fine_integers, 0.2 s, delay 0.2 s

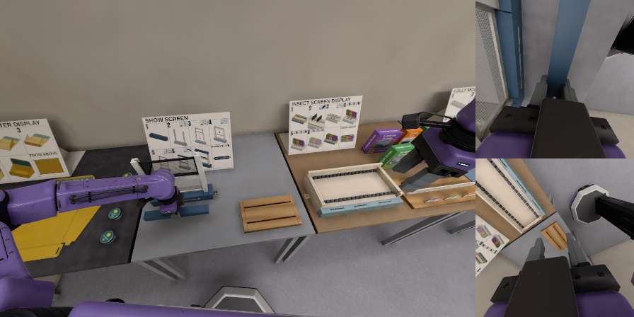R 401 -387 417, 1 9 -100, -98 21 1, 46. L 419 265 93, 0 1 -100, -98 -19 0, 30. Base. Camera 129 5 768, 66 4 -75, 6 -100 0
40074,-38688,41677,-19299,23941,937,4587,41854,26532,9284,-24185,20004,100,3044,0,0,0

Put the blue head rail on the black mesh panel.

40029,-38712,41679,-19297,23939,930,4587,43466,27166,20073,-24357,20020,301,37,-18,-1,2
